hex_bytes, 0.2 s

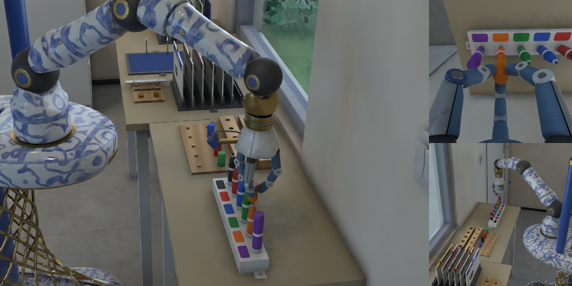R 100 712 1072, -1 100 1, 35 0 94, 15, tips 0 -16 146, 14 8 146, -13 7 145. Base. Camera 867, 1 49 87, 100 -3 0

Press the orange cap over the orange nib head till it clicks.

8027FB80D800800800FEF800800800800800800800800800800800800
